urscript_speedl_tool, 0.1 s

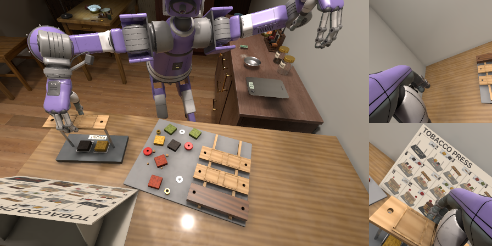R -329 441 368, 1 100 0, -2 0 -100, 51, tips 15 11 125, 24 77 126, 7 77 126, -10 44 55. L 382 223 554, 0 100 0, -30 0 96, 96, tips 15 12 123, 21 -106 124, 4 -106 125, -13 -107 122. Base. Camera 1438, 3 76 64, 100 -4 0

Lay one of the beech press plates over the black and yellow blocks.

speedl(in_tool([0.002, -0.002, 0.014, 0.02, 0.01, 0.03]), a=5) # right
rq_move(160) # right
set_thumb([0.000, 0.000, 0.000]) # right
set_index([0.000, 0.000, 0.000]) # right
set_middle([0.000, 0.000, 0.000]) # right
set_ring([0.000, 0.000, 0.000]) # right
speedl(in_tool([0.000, 0.000, 0.000, 0.00, 0.00, 0.00]), a=5) # left
rq_move(0) # left
set_thumb([0.000, 0.000, 0.000]) # left
set_index([0.000, 0.000, 0.000]) # left
set_middle([0.000, 0.000, 0.000]) # left
set_ring([0.000, 0.000, 0.000]) # left
set_base([0.000, 0.000, 0.00])
